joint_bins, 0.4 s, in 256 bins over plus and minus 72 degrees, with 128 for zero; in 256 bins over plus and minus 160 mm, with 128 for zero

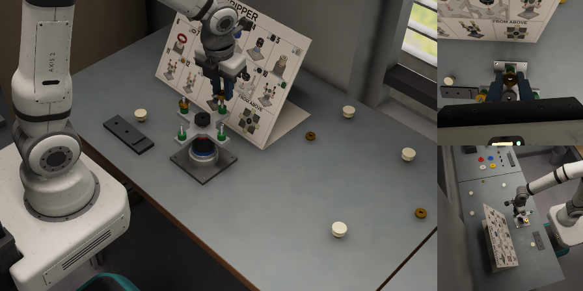R joints 16 8 124 4 42 -24, 460 -105 183, 10 2 -99, 10 -99 -1, 24. Torso joints 517. Base. Camera -301 -833 1068, 50 49 -71, 70 -72 0

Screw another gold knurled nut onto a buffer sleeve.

128 129 128 128 127 128 31 128 128 128 128
